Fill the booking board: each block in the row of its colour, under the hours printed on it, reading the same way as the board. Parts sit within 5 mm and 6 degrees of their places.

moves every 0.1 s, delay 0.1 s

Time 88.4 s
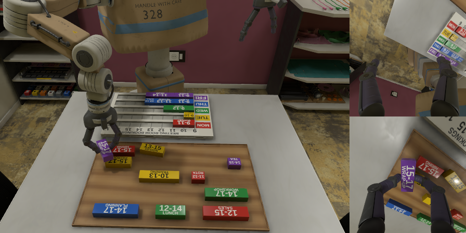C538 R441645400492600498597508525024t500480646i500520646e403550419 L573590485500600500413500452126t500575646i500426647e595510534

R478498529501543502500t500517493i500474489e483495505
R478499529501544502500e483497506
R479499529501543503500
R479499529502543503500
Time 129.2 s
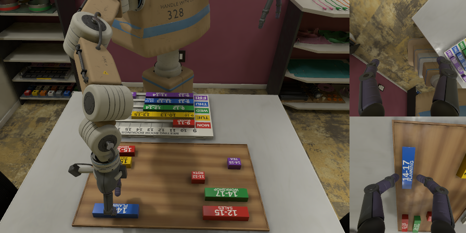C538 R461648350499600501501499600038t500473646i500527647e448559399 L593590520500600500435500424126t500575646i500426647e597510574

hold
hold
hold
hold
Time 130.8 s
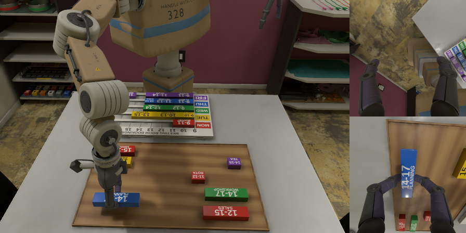C538 R461646357500600501499499600024t500479645i500520646e435556401 L593590520500600500435500424126t500575646i500426647e597510574

R510495552504494500500
R511497556504494500500
R512498557504493500500
R512499559504493500500
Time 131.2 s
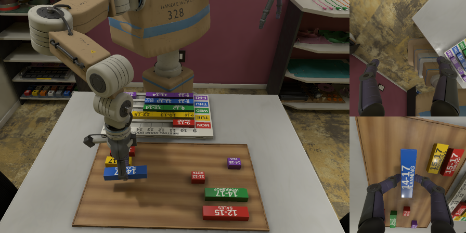C538 R466644382499600505488495599024t500479645i500520646e424556404 L593590520500600500435500424126t500575646i500426647e597510574

R511499558505493500500
R512499559505493500500e502499498
R512499559505493501500e510498495
R512499558505493501500
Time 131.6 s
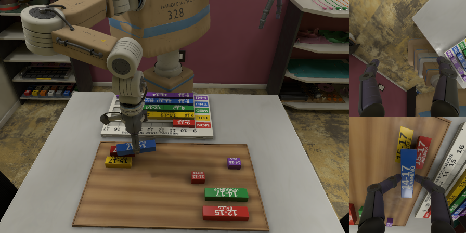C538 R471644407498600509478491597024t500479645i500520646e423556404 L593590520500600500435500424126t500575646i500426647e597510574

R511502555504493501500
R509504550504494501500
R507502542504495501500
R506499530503497500500
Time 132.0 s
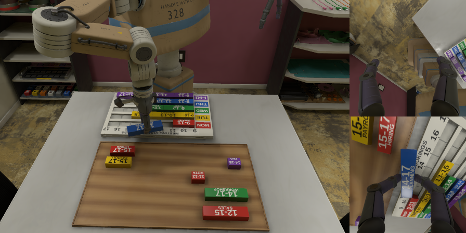C538 R474645426496599513470487594024t500479645i500520646e432557401 L593590520500600500435500424126t500575646i500426647e597510574

R503499517
hold
hold
R500498501501500500500
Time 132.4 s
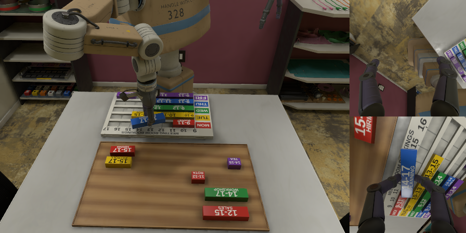C538 R475645432495599514468485594024t500479645i500520646e434557401 L593590520500600500435500424126t500575646i500426647e597510574

R500498501
hold
hold
hold
R500499501
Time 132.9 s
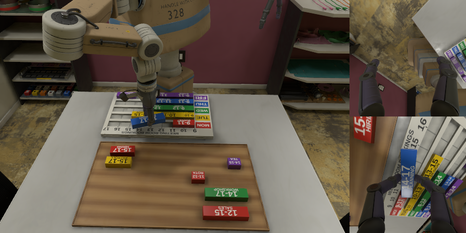C538 R475645431495599515468484593024t500479645i500520646e434557401 L593590520500600500435500424126t500575646i500426647e597510574

R500499500
hold
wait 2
B499502496
B495509484
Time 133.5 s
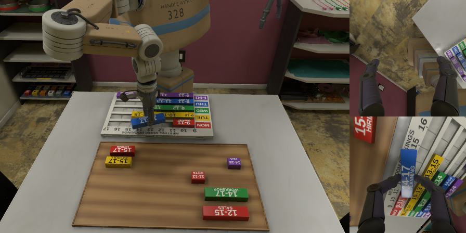C538 R475645432495599515469484594024t500479645i500520646e433557401 L593590519500600500434500425126t500575646i500426647e598510574

B490518467
B485526452
B482532442
B481535436
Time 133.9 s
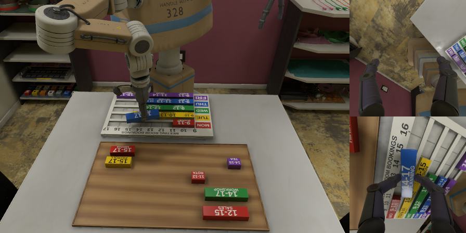C538 R466645444497599516479484596024t500479645i500520646e420557422 L593590518500600500426500432126t500575646i500426647e605510571

R500499501 B482535436
B483533440
B485528449
B488520464
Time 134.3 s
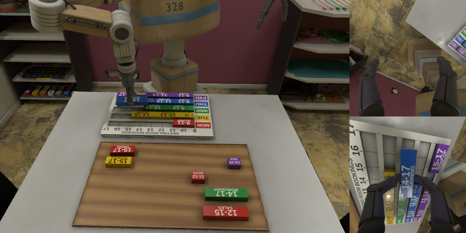C538 R455645466500599516497484599024t500479645i500520646e405558451 L594590515500600500415500447126t500575646i500426647e615510564

B494510481
hold
hold
hold
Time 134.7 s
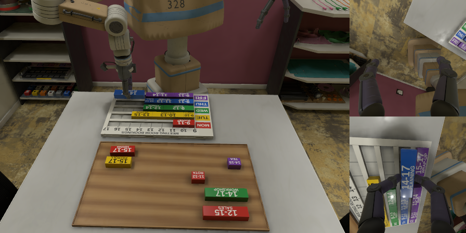C538 R453645472501599516502484599024t500479645i500520646e403558457 L594590514500600500413500451126t500575646i500426647e616510563

hold
hold
hold
hold
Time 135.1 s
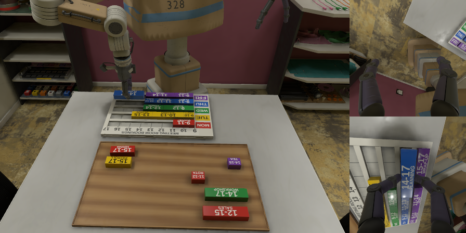C538 R453645472501599516502484599024t500479645i500520646e403558457 L594590514500600500413500451126t500575646i500426647e616510563

R499502500
R499505500501500500500
R499506501
R500507501
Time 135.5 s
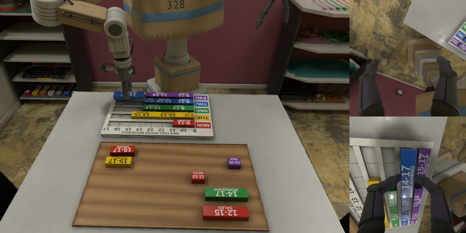C538 R452647471501599517502483599024t500479645i500520646e403559457 L594590514500600500413500451126t500575646i500426647e616510563

R501507501
R502507501
R501506501
R500505501
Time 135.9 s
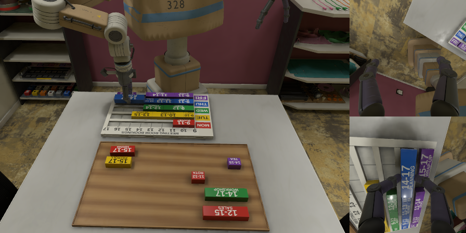C538 R453651471501599517502483599024t500479645i500520646e404561457 L594590514500600500413500451126t500575646i500426647e616510563

R500503500
R500501499
R500501500
R500502501
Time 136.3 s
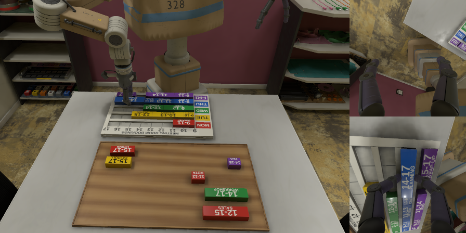C538 R453653471501599517502483599024t500479645i500520646e405561457 L594590514500600500413500451126t500575646i500426647e616510563

R500502501
hold
hold
R500499501
hold
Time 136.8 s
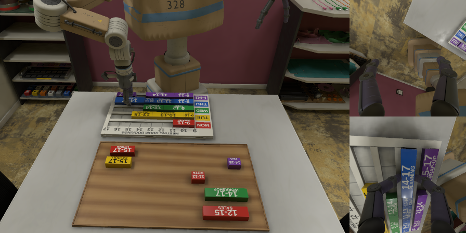C538 R453654471501599517502483599024t500479645i500520646e405562457 L594590514500600500413500451126t500575646i500426647e616510563

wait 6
Rt500511496i500481493
Rt500503499i500494498
Rt500499500i500501500
Rt500497500i500503500
Rt500495500i500504500
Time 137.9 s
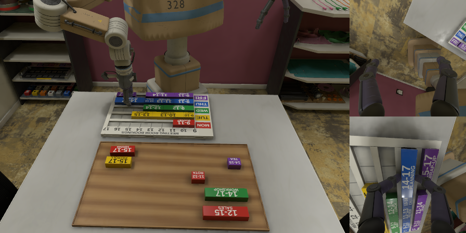C538 R453654471501599517502483599028t500478645i500523647e405562457 L594590514500600500413500451126t500575646i500426647e616510563

hold
Rt500496501
Rt500496501
R500497501t500496501
R500488500t500496501
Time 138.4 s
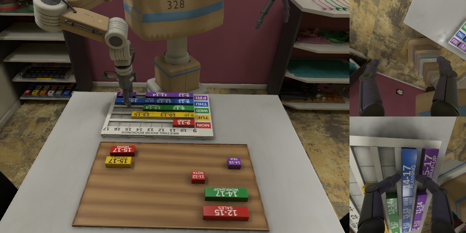C538 R453653471501599517502483599034t500475645i500525647e405561457 L594590514500600500413500451126t500575646i500426647e616510563

R500480500t500499500i500502500
R500482500
R500489501
hold
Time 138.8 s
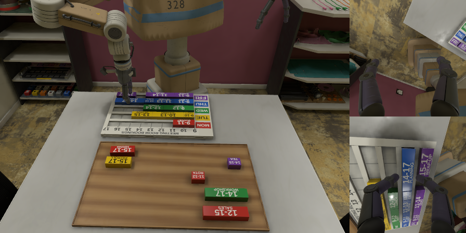C538 R452647471501599517502483599038t500473646i500527647e403559457 L594590514500600500413500451126t500575646i500426647e616510563

hold
hold
B502500503
B509501511
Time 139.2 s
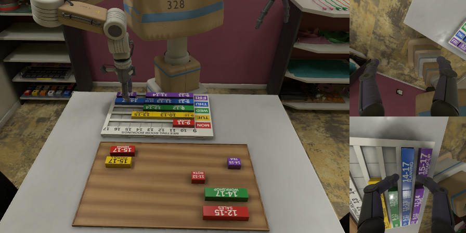C538 R453647470501599517502483599038t500473646i500527647e404558457 L594589514500600500413500451126t500575646i500426647e616510563

B518502521
B526503530
B533504539
B537505545
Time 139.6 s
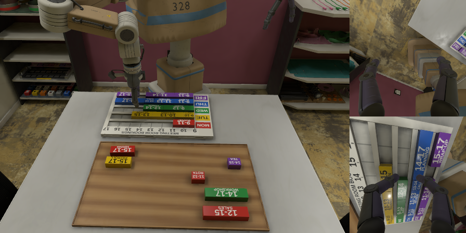C538 R467647458499599517493483598038t500473646i500527647e420559440 L604590514500600500417500444126t500575646i500426647e622510565

B540505548
B542505550
B542505550
B540505547
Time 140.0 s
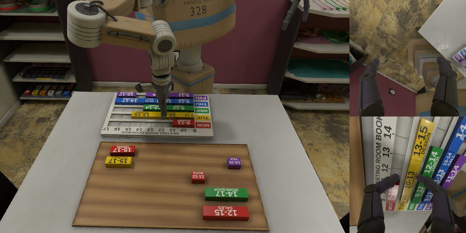C538 R494647440497599517479483596038t500473646i500527647e449558415 L621590516500600500427500432126t500575646i500426647e631510569

B534504540
R499498502 B527503532
B520503524
B511502513
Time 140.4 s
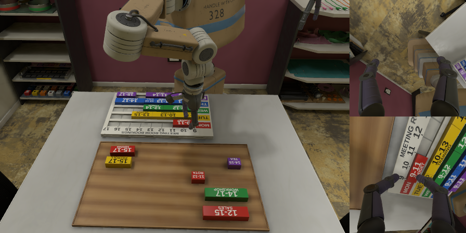C538 R513647430495599516469483594038t500473646i500527647e471558401 L632590518500600500434500425126t500575646i500426647e637510573

hold
hold
hold
hold
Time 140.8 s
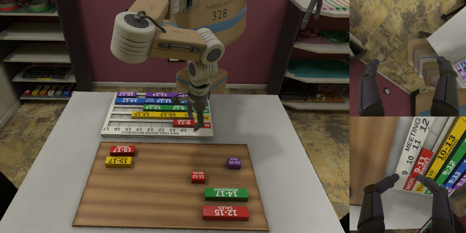C538 R515647430495599516468483593038t500473646i500527647e473558400 L633590519500600500435500424126t500575646i500426647e637510573

hold
hold
hold
R502499491499502500500
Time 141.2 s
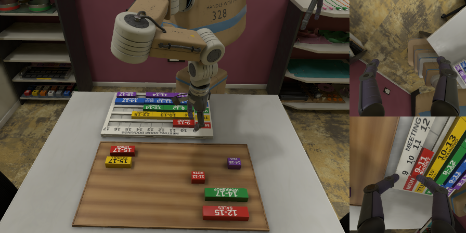C538 R515647430495599516468483593038t500473646i500527647e473558400 L633590519500600500435500424126t500575646i500426647e637510572

R506499479498504500500
R509498467498506499500e502494499
R512497459497507499500e502491500
R513498453496508499500e509494497
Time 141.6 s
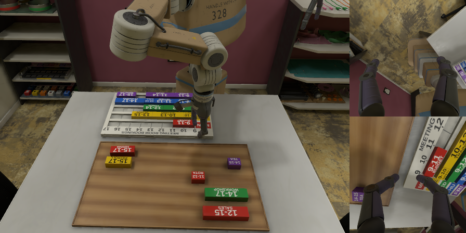C538 R519647416497599514476486596038t500473646i500527647e473556400 L633590519500600500435500424126t500575646i500426647e637510572

R514499449495509499500
R515498447495509499500
R515498447495509500500
R514498448495509500500
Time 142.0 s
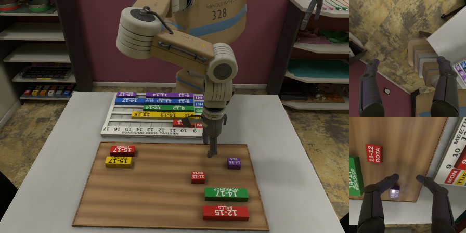C538 R526647392499600509490491599038t500473646i500527647e480555399 L633590519500600500435500424126t500575646i500426647e637510572

R515499449495509500500
R515501451494509500500
R513504456495508500500
R510505464496507500500
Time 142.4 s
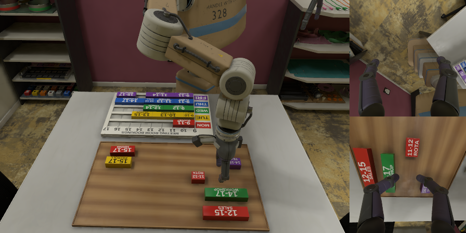C538 R533648371500600503503497600038t500473646i500527647e493556398 L633590519500600500435500424126t500575646i500426647e637510573

R507505475496505500500
R504503487
R501500497
hold
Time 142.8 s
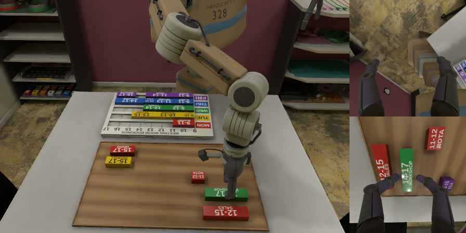C538 R535650363500600500507500600038t500473646i500527647e500558399 L633590519500600500435500424126t500575646i500426647e637510573

hold
hold
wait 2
R500498503
hold
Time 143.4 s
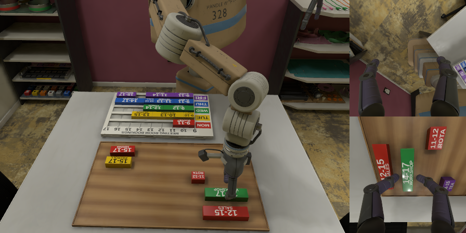C538 R535650363500600500507500600038t500473646i500527647e500558399 L633590519500600500435500424126t500575646i500426647e637510573

hold
hold
R499508501500498500500t500510501i500495500
R499517500500495500500
R500513501t500504500i500495500
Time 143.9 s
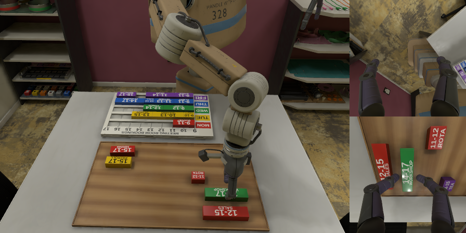C538 R535652363500600500505500600031t500477646i500525647e502561400 L633590519500600500435500424126t500575646i500426647e637510573

Rt500500499i500498500
R499499502t500507497i500490497
R499497502t500515495i500481493
R499487502t500520493i500474490
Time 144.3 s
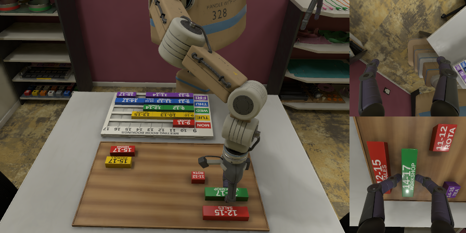C538 R535655363500600500502500600026t500480646i500523647e502561400 L633590519500600500435500424126t500575646i500426647e637510573

R499476503t500518493i500475490
R496476511500497500500i500474489
R492481522502495501500e482485499
R488486533503493501500
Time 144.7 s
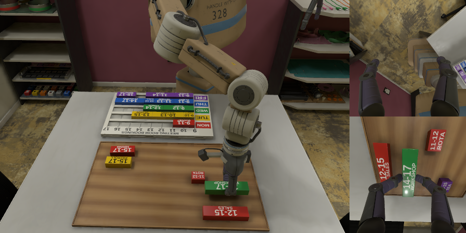C538 R534647366500600500500500600024t500482645i500523646e495555399 L633590519500600500435500424126t500575646i500426647e637510573

R485490542503490500500
R483494548504488500500
R482497550504488501500e475496502
R482498552504488501500e478495503
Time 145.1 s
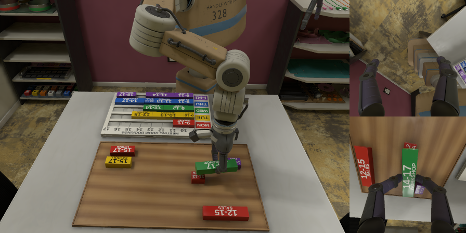C538 R527644384499600504485496599024t500482645i500523646e481553399 L633590519500600500435500424126t500575646i500426647e637510573

R482499553505488501500e482498504
R482499552505488501500e484501502
R481499553505487501500e487501503
R483501548504488501500
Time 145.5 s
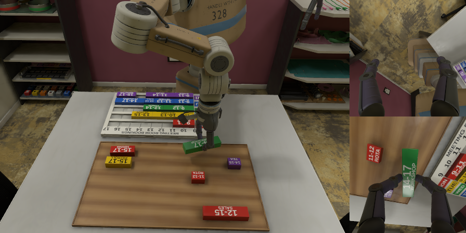C538 R517644409496599510465490593024t500482645i500523646e472552400 L633590519500600500435500424126t500575646i500426647e637510572

R485504544504490502500
R487502536504492502500
R491499527503494501500
R495498515
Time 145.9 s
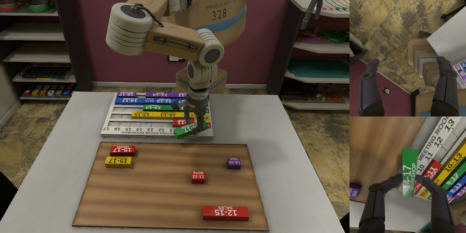C538 R512645423493599513454485588024t500482645i500523646e471554400 L633590519500600500435500424126t500575646i500426647e637510572

R498498505501499500500
hold
hold
hold
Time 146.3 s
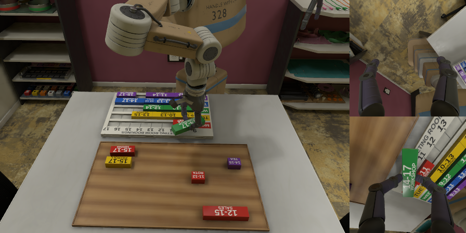C538 R511645425493599514452484587024t500482645i500523646e471554400 L633590519500600500435500424126t500575646i500426647e637510572

hold
R500499501
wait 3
B499500497
B497500486
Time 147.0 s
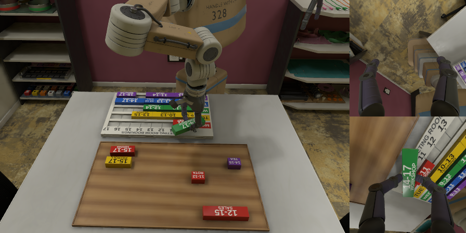C538 R511645425493599514453484587024t500482645i500523646e471554401 L633590519500600500434500424126t500575646i500426647e637510572

B494500472
B491499458
B488499447
B486500438
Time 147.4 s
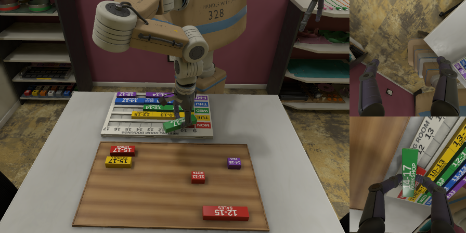C538 R498645430494599515462484591024t500482645i500523646e453554411 L629590510500600500427500431126t500575646i500426647e639510561

B485500432
B485499429
B485499430
B485500432
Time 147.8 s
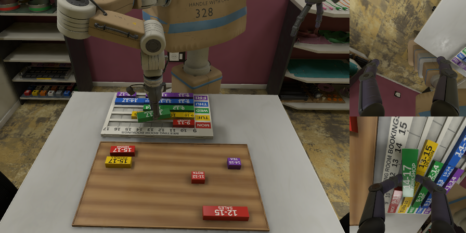C538 R471645445498599516484484597024t500482645i500523646e425554434 L616590492500600500413500450126t500575646i500426647e638510542

B486500440
B489500450
B492500463
B495499476
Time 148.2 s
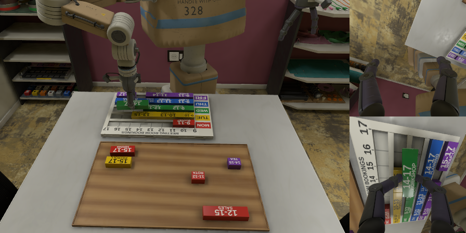C538 R456645457500599516498484599024t500482645i500523646e408554455 L607590484500600500407500463126t500575646i500426647e635510528

B498499490
hold
hold
hold
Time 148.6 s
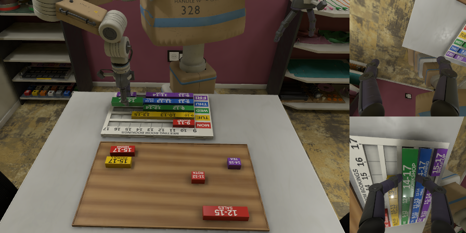C538 R453645459500599516501484599024t500482645i500523646e406554457 L605590481500600500406500466126t500575646i500426647e635510526

hold
hold
hold
R498502502500501500500
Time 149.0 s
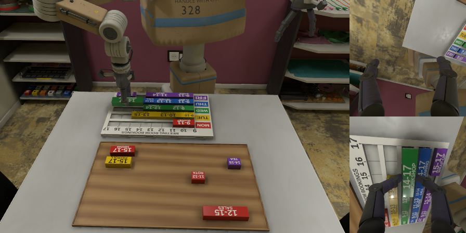C538 R453645460500599516501484599024t500482645i500523646e406554457 L605590482500600500406500466126t500575646i500426647e635510527

R496505502500502500500
R497506502
R500506501
R502507501
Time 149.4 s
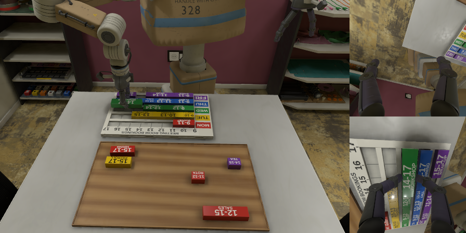C538 R452648460501599516503484599024t500482645i500523646e405556458 L605590482500600500406500466126t500575646i500426647e635510527

R502507501
R502506501
R501505501
R500503500
